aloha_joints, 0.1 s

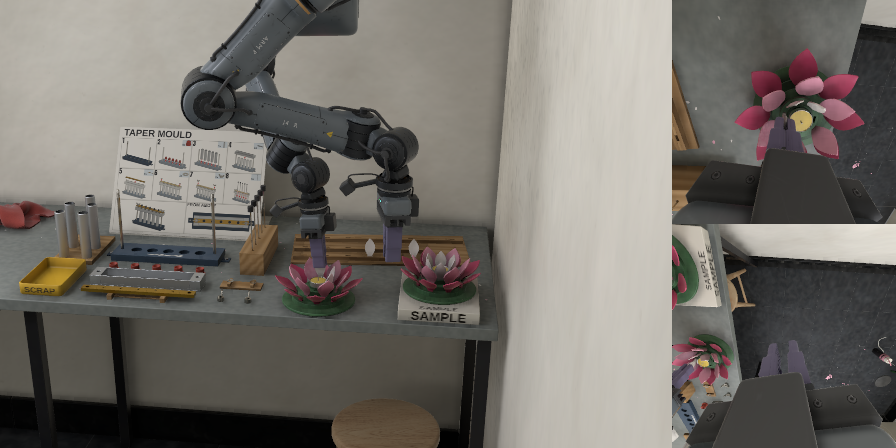R joints -49 -4 -6 129 35 -78 -34, 142 -250 242, 0 0 -100, 0 -100 0, 15. L joints -29 24 -60 94 27 -49 20, 37 82 86, 10 -8 -99, -33 -94 4, 4. Torso joints 747. Base. Camera -158 -1797 898, 11 93 -36, 99 -12 1
[-0.509, 0.420, -1.053, 1.640, 0.469, -0.862, 0.354, 0.04, -0.857, -0.067, -0.099, 2.252, 0.613, -1.362, -0.589, 0.16, 0.747, 0.000, 0.000, 0.000]

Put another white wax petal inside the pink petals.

[-0.506, 0.416, -1.045, 1.625, 0.455, -0.854, 0.361, 0.00, -0.857, -0.068, -0.098, 2.252, 0.613, -1.362, -0.589, 0.16, 0.747, 0.000, 0.000, 0.000]
